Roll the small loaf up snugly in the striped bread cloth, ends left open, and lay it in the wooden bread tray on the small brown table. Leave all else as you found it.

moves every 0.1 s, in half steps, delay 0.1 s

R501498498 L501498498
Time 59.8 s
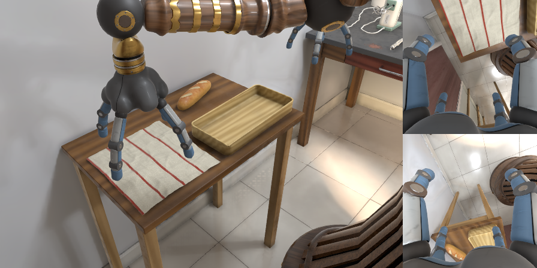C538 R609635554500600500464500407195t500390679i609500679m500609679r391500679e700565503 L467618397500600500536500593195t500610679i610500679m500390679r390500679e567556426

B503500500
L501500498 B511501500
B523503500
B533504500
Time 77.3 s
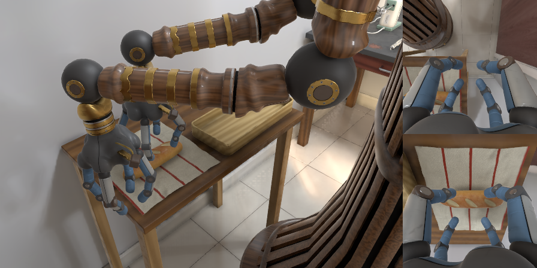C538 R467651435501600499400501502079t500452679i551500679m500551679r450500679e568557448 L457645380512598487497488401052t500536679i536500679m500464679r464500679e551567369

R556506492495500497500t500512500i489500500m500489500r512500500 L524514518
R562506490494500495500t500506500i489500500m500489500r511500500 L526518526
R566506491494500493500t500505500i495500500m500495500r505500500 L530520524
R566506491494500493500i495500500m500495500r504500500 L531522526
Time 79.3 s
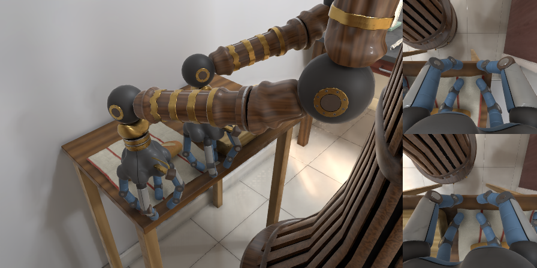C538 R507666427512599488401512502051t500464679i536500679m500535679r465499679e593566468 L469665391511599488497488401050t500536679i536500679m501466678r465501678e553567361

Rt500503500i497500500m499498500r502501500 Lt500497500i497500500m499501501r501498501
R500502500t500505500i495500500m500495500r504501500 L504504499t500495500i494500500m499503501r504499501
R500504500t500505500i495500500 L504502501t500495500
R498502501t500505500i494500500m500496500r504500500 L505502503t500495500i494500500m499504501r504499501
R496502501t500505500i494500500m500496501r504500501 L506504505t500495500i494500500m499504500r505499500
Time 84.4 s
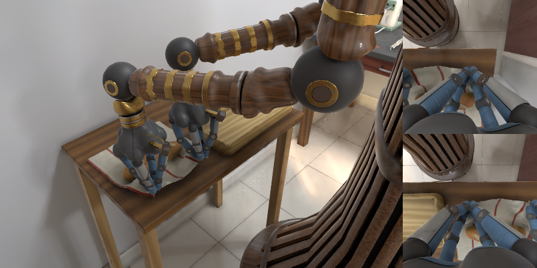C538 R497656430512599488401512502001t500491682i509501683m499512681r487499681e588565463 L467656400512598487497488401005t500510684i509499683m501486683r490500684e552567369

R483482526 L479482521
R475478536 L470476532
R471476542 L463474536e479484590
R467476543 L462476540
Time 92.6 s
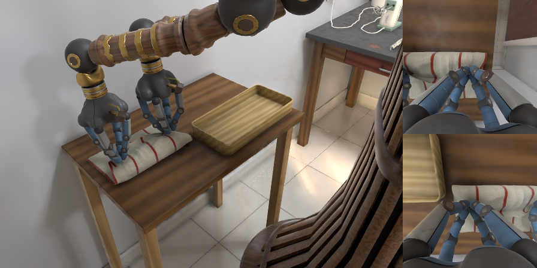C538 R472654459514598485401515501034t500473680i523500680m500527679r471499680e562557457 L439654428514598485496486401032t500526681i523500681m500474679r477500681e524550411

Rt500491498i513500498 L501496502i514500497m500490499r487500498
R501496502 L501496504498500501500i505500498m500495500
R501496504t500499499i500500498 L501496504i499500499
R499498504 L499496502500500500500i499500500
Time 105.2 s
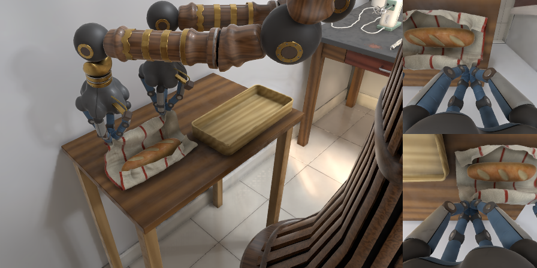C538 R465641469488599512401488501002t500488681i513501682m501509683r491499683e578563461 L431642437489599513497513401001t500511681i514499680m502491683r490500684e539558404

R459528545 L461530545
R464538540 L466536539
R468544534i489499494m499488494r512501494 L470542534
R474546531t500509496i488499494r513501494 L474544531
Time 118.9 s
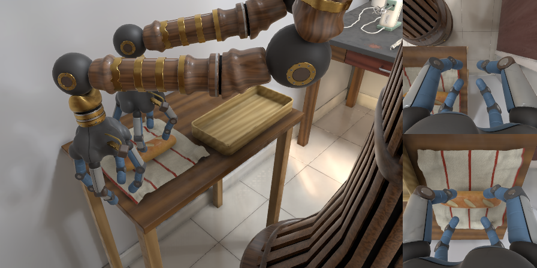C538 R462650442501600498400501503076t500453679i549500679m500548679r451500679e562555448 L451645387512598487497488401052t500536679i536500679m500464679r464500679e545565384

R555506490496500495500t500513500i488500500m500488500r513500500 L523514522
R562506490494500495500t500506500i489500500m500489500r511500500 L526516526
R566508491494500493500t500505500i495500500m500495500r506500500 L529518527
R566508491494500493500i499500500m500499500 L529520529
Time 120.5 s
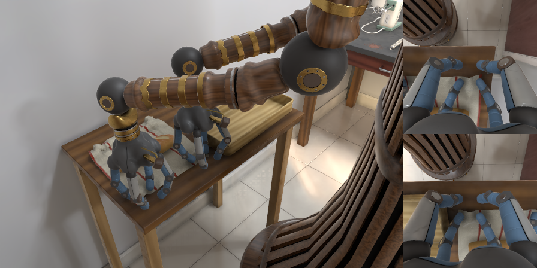C538 R500666434512599488401512502052t500464679i536500679m500536679r465500679e589566465 L462665399512598488497488401051t500536679i536500679m500465679r465501679e549566380

R502506501
Rr499500500 L504502499r499499500
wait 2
R502502501t500505500i495500500m499496500r504500500 L504502501t500495500i495500500m500504500r504499500
R501502502
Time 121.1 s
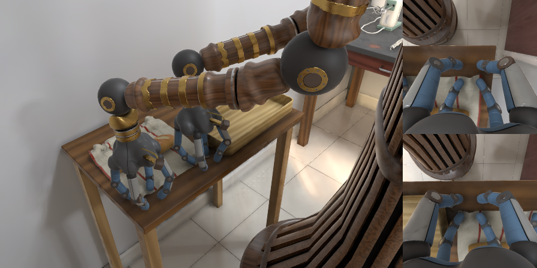C538 R500666434511599488401512502050t500465679i535500679m500535678r466499678e589566465 L462665400512599488497488401049t500535679i535500679m500466678r466501678e550566380

R498502501t500505500i495500500m500496501 L503502503t500495500i495500500m500504501
R496502501t500505500i495500500m500496501r504501501 L504502505t500495500i495500500m500504501r504499501
R496502501t500505500i495500500m500496501 L504502505t500495500i495500500m499504501r503499501
R496502501t500505500i495500500m499496501r504501501 L504502505t500495500i495500500m499504501r504499501
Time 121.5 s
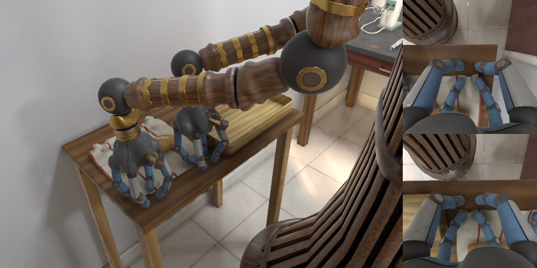C538 R499666435511599488401512502038t500472679i530500679m501529678r471499678e588565464 L462666401512599488497488401037t500528679i529500679m501471679r471501678e549565381

R496502499t500505500i494500500m499496500r504501500 L504502505t500495500i495500500m499505500r504499500
R496502499t500505500i494500500m499495500r504501500 L504502505t500495500i495500500m499505500r504499500
R496502501t500505500i494500500m500496500r504501500 L504502505t500495500i495500500m499505500r504499500
R496502501t500505500i494500500m500496501r504501501 L506502505t500495500i494500500m499504501r504499501
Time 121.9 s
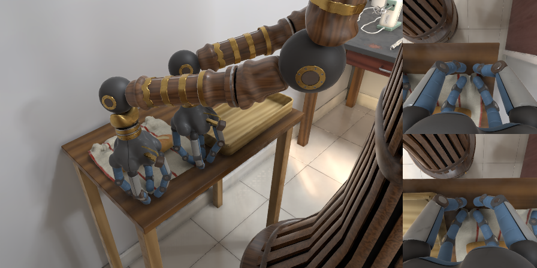C538 R497666434512599488401512502025t500478679i523500679m500523678r477500678e586565463 L462666402512599488497488401024t500522679i523500679m501478678r477501678e549565382

R496502501t500505500i494500500m500496501r504500501e491496484 L506502505t500495500i494500500m499504501r504499501
R496502501t500505500i494500500m499496501r504500501 L503502503t500495500i494500500m500504501r504499501
R498502499t500505499i494500499m499496500r504501500 L504502505t500495500i494500499m500505500r504499500
R496502501t500505500i493500499m499495500r505501500 L504502505t500495500i494500499m500505500r505499500
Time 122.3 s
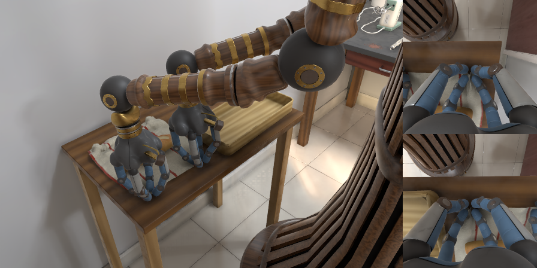C538 R496666434512599488401512502013t500484679i517500680m500517679r483499679e585564461 L462666403512599488497488401012t500516679i517500679m500484679r482501679e549565382

R496502501t500505500i494500499m500496500r504501500 L504502505t500494500i494500500m500505500r505499500
R496502501t500504501i495500500m500496501r504501501 L504500505t500494499i495500500m500505500r504499500
R496500499t500506499i494500499m500496500r504501500 L504500507t500494499i494500499m500505500r505499500
R496500499t500507499i493500500m499495500r505501500 L504500507t500493499i492500500m500506500r506499500
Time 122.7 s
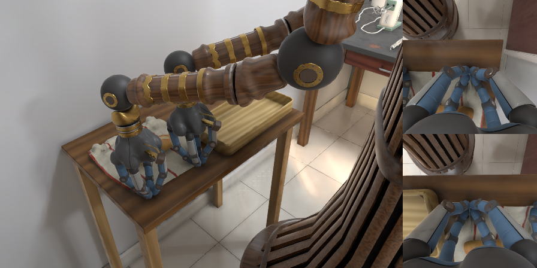C538 R495666435512599488401512502005t500488680i512500680m501512679r487498679e584564459 L462666405512598488497488401003t500511680i512500680m500489679r486501679e549565383

Rt500508499i491500500m499494499r506502499 Lt500492499i491500500m499507501
R498500501t500509499i489500499m499492501r507502500 L503500503t500492499i489500498m499509500r502498498
R499490502t500509498m499491500r502502498 L501492504t500491497i488500496m499507496r508497496
R497480505t500510497i490500496m499491499r506503497 L498482507t500489493i484499493m499511494r513497493
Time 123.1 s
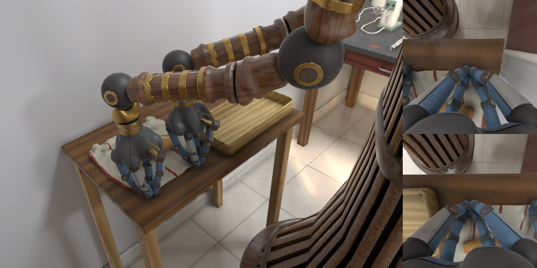C538 R494665434512599488401512502002t500489684i512500684m501511683r487498682e584564459 L463665405512598488497488401000t500510683i512501684m500492683r485503681e549565383

R494470508t500512494i485500493m500488492r512502493 L495470510r514498494
R491462511m500488492 L493464511t500491494i486501493m500512494r512499495
R493464512t500510495i487499494r512502495 L493466511t500492496i486501494m500511495r511499495
R493472511r511501495 L495472510
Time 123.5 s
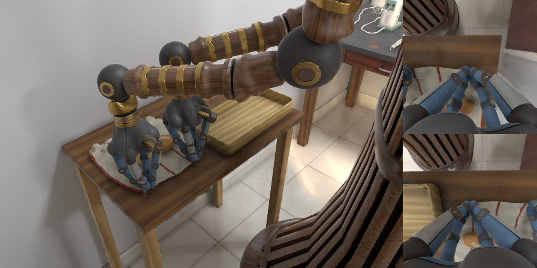C538 R492658437511599488401512502001t500492682i510502684m500513683r488499681e584564460 L460658408512599488497488401000t500508681i512499684m501489683r487501681e548565385

R496484507 L497484505m499511494
hold
hold
L502498501
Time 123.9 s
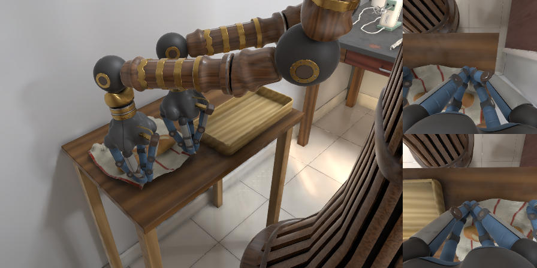C538 R491656438512599488401512502002t500492683i510502684m500513683r488499681e584564460 L460656408512598488497488401000t500508681i511499684m501489683r487501681e548564386

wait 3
L502498501
hold
L502500501
hold
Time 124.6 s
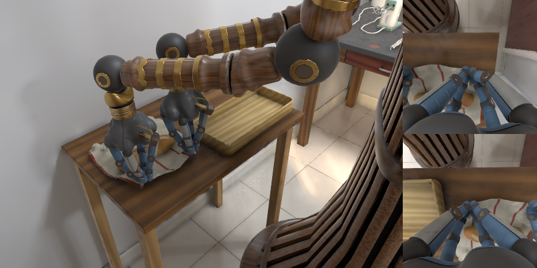C538 R491656438512599488401512502002t500492683i510502684m500513683r488499681e584564460 L460656409512598488497488401000t500508681i511499684m501489683r487501681e548564386

L502498501
hold
R498494507 L495494506
R491488517 L486486515
R481482528 L474480524
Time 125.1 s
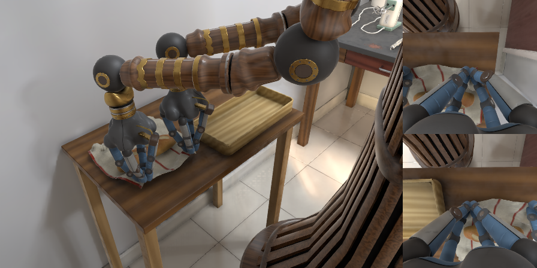C538 R490655439512599488401512502002t500492683i510502684m500513683r488499681e583564460 L459655410512598488497488401000t500508681i511499684m501489683r487501681e547564389

R474476539 L465476531e470480561
R467476545 L461474537e463474565
R465478544499500498500 L462476540498500501500
R462482542 L462482542
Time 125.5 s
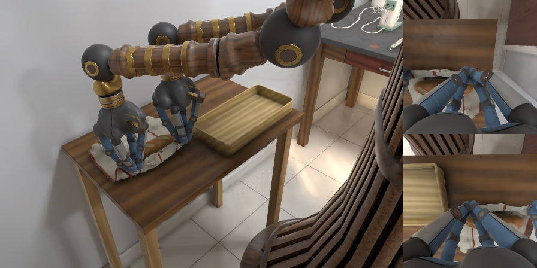C538 R482650448512598487401513502002t500492683i510502684m500513683r488499681e576562458 L449650418513598488497488401000t500508681i511499684m501489683r487501681e539559401

R461488543500500500500 L461488543498500501500
R462494542500500500500 L461494543
R462500542500500500500 L461500543498500499500
R464506540500500500500e439476493 L464506540
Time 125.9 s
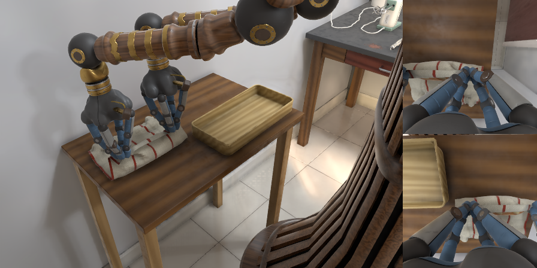C538 R474649457513598486401514502002t500492683i510502684m500513683r488499681e566558456 L441649426514598486497487401000t500508681i511499684m501489683r487501681e527551411

R467514537500500500500 L467514537498500501500
R475518528500500500500 L476518530m499512494
R482518522500500500500t500510495i486498494r511501494 L483516522t500492496i485501493m499513494r512499494
R489512514t500511495m500486493r512501494 L491510513
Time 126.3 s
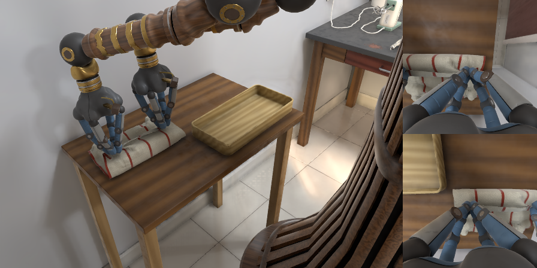C538 R467653465515598485401515501002t500492683i510502684m500513683r488499681e555554457 L433653435515598485497485401000t500508681i511499684m501489683r487501681e515544415

Ri485498493m500485493 L497502505m499512494r511499495
Rt500510495i487498494m500486493r511501494 Lm499513493r512499494
Rm500487493 L504502499500500500500t500491495
Li484501493
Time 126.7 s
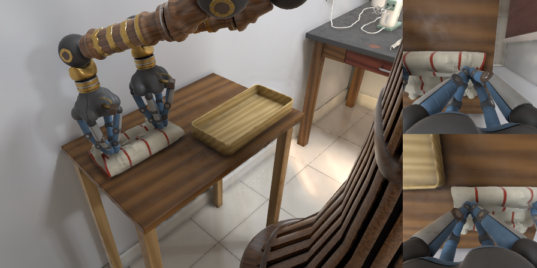C538 R466654465514598485401514502001t500492683i510502683m500513683r488499681e554553457 L433654435515598485497485401000t500508681i511499684m501489683r487501681e513543415

Rr511501495
hold
hold
hold
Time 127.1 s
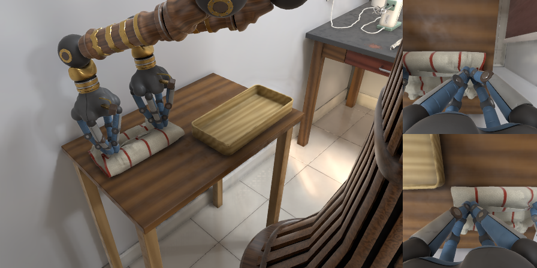C538 R466654466514598485401514502002t500492683i509502683m500513683r488500682e554553457 L433654435515598485497485401000t500508681i511499684m501489683r487501681e513542415

R502498501t500509496i488498495m500487494r510500495 L504500501t500492496m499513494
R501498502t500501498i497498498m500495496r502500496 L502500501t500500498i494501497m499504496r504499496
R499498502t500490498i513498499m500511498r488500498 L501498504t500515499i511501498m499484500r487499499
R499498504t500476498i523498498m500522499r481501497 L501498504t500524499i523501496m499478497r479499498
R499498504t500477498i524499498m500521497r478501499 L501498502t500522500i526500496m500476499r479499498
R499496502t500480500i518499497m500515498r485501500 L501496502t500515499i522500498m500485498
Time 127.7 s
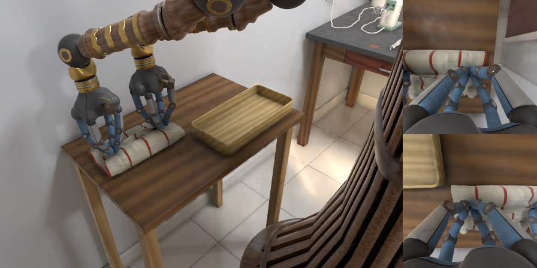C538 R465654466514598485401514502030t500476681i523500682m500525681r476500678e554553457 L432654436515598485497485401031t500526680i521500681m500475681r474500679e512542415

R499496502t500493498 L501496502i510500499r494500500
R499496502i504500498 L501496502i502500499
R499496504r499500500 L501496502
R497496505 L499496504
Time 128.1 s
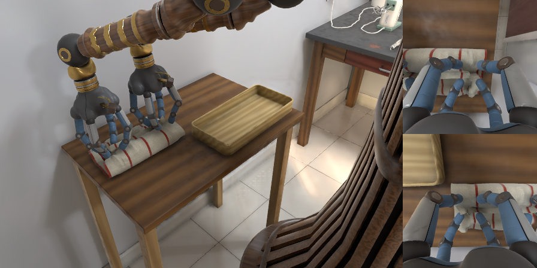C538 R465653467514598485401514502051t500465679i536500679m500535679r465500679e553552458 L431653437515598485497485401052t500536679i536500679m500464679r464500679e511541416

R491492511 L491492511
R483488520 L481486520
R476488532503500503500 L474484531504500505500
R468490541509500508500 L469488536509500510500
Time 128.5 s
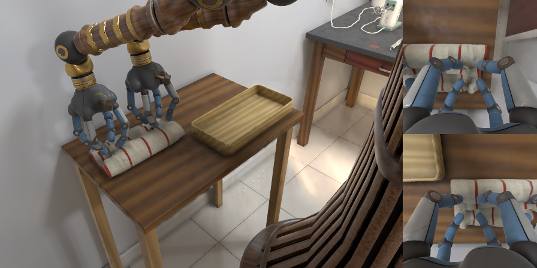C538 R460652472513598486401513502051t500465679i536500679m500536679r464500679e549550459 L427652441513598486497486401052t500536679i536500679m500464679r464500679e506537417

R469498545517500514500 L469498536517500514500
R473506543521500521500 L471504536520500519500
R473510543523500522500 L472508533523500522500e518510503
R473512541523500522500 L472510533523500522500e513508500
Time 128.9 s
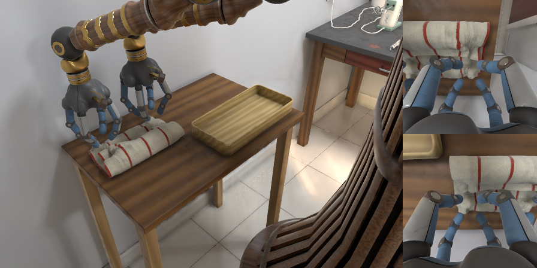C538 R453652481502600498400502503051t500465679i536500679m500536679r464500679e550552461 L420652449503600497498498400052t500536679i536500679m500464679r464500679e508538418

R476524538521500521500 L474520531521500521500
R479534533518500518500 L476532526518500518500
R487542520512500511500 L486542515512500511500
R495546506 L495544506
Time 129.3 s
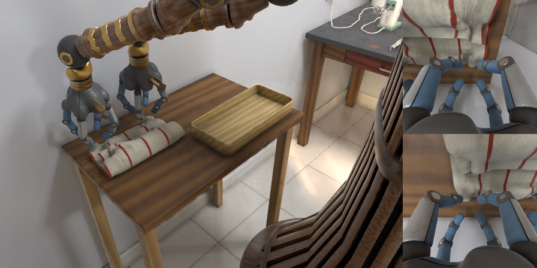C538 R447660490489599512401489502051t500465679i536500679m500536679r464500679e551552462 L413660456489599512497512401052t500536679i536500679m500464679r464500679e505538415

R499536498 L502534499
R504522499 L505520496
R506510498501500502500 L508506498
L510500497
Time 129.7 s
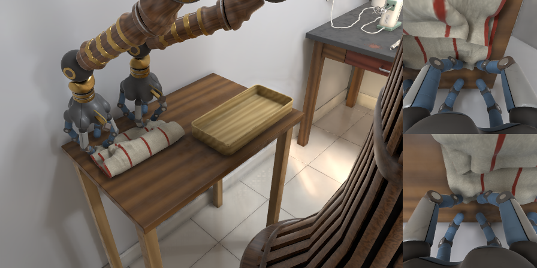C538 R447666490488598513401488502051t500465678i536500678m500536679r464500679e548551464 L412665457488599512497512401051t500535678i535500679m500464679r464500679e495532411

Rt500499501 Li501500500
Rt500498501
Rt500501501i498499501m500497500r503500500 Lt500499501i498500501m500504500r503500500
Rt500504501i496499501m500495500r505500500 L512500497t500496501i496500501m500506500r505500500
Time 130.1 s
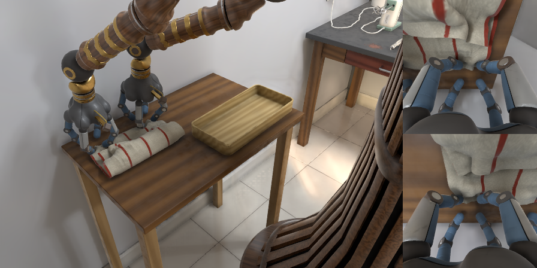C538 R447666489488598513401488502050t500466678i535500679m500535679r465500679e548551464 L412665457488599512497512401050t500535678i535500679m500465679r465500679e494532410

R504502499i496499500m500495500 L512502499m500506499r505500500
R503502497t500505500i495500500m500495500r505500500 L514504498t500495500i494500500m500506499r505500500
R500502494t500505500i495500500m500495500r505500500 L514502498t500495500i495500500m500506500r505500500
R500502494t500505500i495500500m500495500r505500500 L516502497t500496500i495500500r505500500
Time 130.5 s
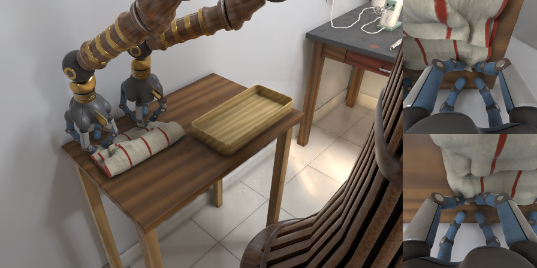C538 R447666489488598513401488502035t500474679i528500679m500528679r472500679e548551464 L413666457489599512497512401034t500526678i528500679m500473679r472500679e497534411

R502502493t500504500i495500500m500494500r505500500 L514502498t500496501i495500500m500505500r505500500
R502502493t500504500i495500500m500494500r505500500 L516502497t500496501i495500500m500506500r505500500
R502502493t500504501m500494500r505500500 L516502497t500496501i496500501m500506500r506500500
R502500493t500503501i496500501m500494500r505500500 L514502498t500496501i496501501m500506500r506500500
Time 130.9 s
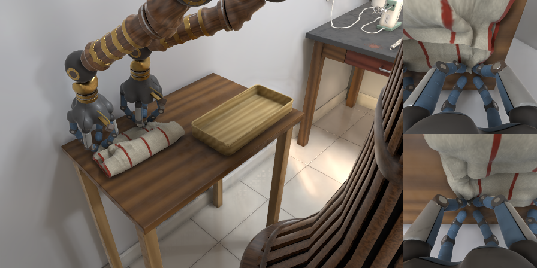C538 R447666487488598513401488502022t500480678i523500678m500522679r477500679e548551463 L415666457488599512497512401021t500520678i521500679m500479679r478500679e502536413

R502502493t500504501i496500501m500494500r506500500 L514502498t500496500i495501500m500506499r506500499
R502502493t500504500i495500500m500494499r506500499 L514502498t500496500i495500500m500506499r506500499
R502502493t500504500i495500500m500494499r506500499 L514502498t500496500i495500500m500506500r506500500
R502502493t500504500i495499500m500494500r506500500 L514502498t500497501i496500500m500505500
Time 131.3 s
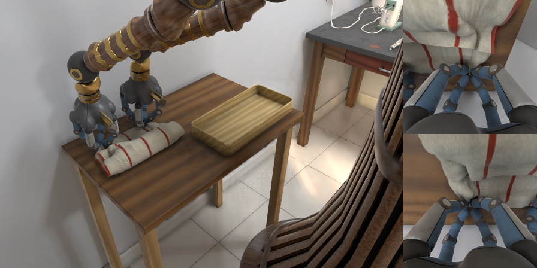C538 R447666486488598513401488502011t500485678i517501679m500515679r483500679e548551463 L416666457488599512497512401009t500514678i515500678m500485679r484500679e504538413

R502502493t500504500i496499500m500495500 L512502499t500497501i496500501m500505500r505500500
R502500493t500504501i496500500m500494500r505500500 L515502500t500496501i496500501m500506500r506500500
R502500493t500504500i496500500m500494499r506500499 L516502499t500495500i495501500m500506499r506500499
R502500493t500505500i495499500m500492500r507500499 L516502499t500494499i500501499m500509501r507500499
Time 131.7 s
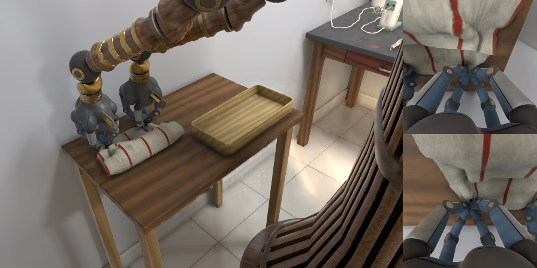C538 R447666484488598513401488502002t500490679i513501679m500511681r487500680e548550462 L418666457488598512497512401003t500511680i513498680m500489681r487500681e507540414

R502500493t500506500i494499500m500491500r508500499 L516502497t500498498m500509499r509500500
Rt500507499i499499499m500490498r510500500 Lm501510498r510500500
R503500497t500502498m500491497r511499498 Lt500496498i496502498m501508496r511499497
R505492494t500507496i491498496m500488495r511499494 L509492495t500492497i491501496m499510495r511499492
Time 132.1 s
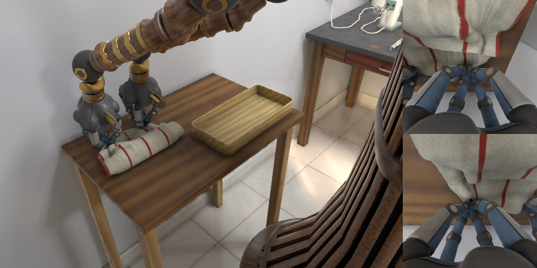C538 R447666484488598513401488502000t500490681i514500680m501509683r488500684e548551462 L419666457488598513497512401000t500511680i515499680m502492683r490501683e510541414

R507478494t500509495i487499495m499486494r514499491e509504487 L512480492m498511495
R512466490 L514466490
R515460487t500509496r513500493 L515460487t500493496m498512494e536514508
R516464489r514500492 L515464487e529510506
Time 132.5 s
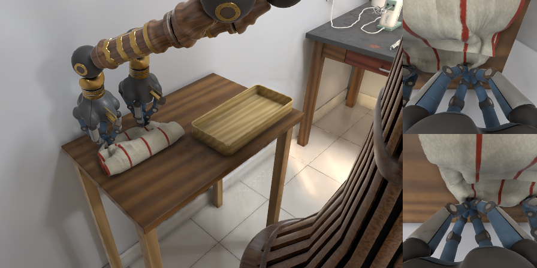C538 R448658481488598513401487502000t500492681i512500681m500508683r488500683e554554459 L421659454488598513497513401000t500511680i515499680m502492683r490500681e519546415

R512472492 L512472490e517506501
R505484494r514500493 L508486493e504500501
R501496498t500503498i494500497m500495497r507499496 Lt500493497m498511495r509500495
Rm500496495 Lt500494497i493501496m498510495
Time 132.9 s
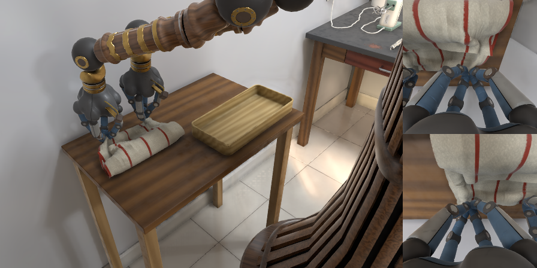C538 R449656480488598513401488502000t500491681i513500681m500509683r487501683e557555458 L422656453488599513497512401000t500511680i515499680m502492683r490500681e523547415

hold
Rt500504497i492500496m500494495r509499495
L504496499
R506498498t500505497i491500496m499493496r510499495
